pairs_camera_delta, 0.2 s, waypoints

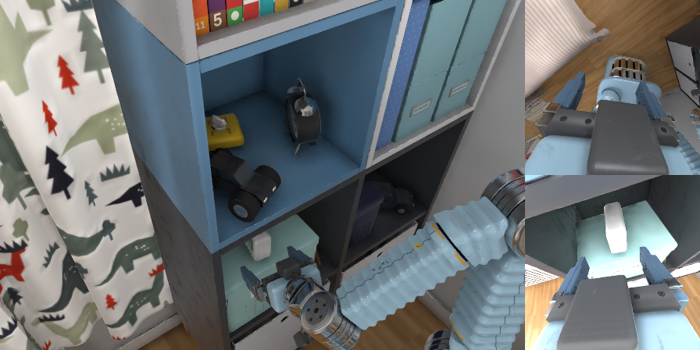R 15 177 860, -40 -21 89, 89 -32 33, 94. L -94 416 351, 0 71 70, 17 -69 70, 94. Camera 979, 0 -71 -70

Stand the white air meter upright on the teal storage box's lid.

R: position x=+1 y=+10 z=-25 rotation rx=-0.2 ry=+0.2 rz=+0.0 | L: position x=+0 y=+0 z=+0 rotation rx=+0.0 ry=+0.0 rz=+0.1
